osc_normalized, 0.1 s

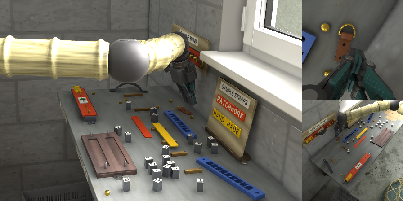R 942 -86 53, 33 6 -94, 93 14 33, 0. Camera 88 -1552 612, 41 86 -32, 91 -42 4

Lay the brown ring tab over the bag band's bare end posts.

[-0.002, 0.004, -0.034, 0.000, 0.000, 0.000, 1.00]
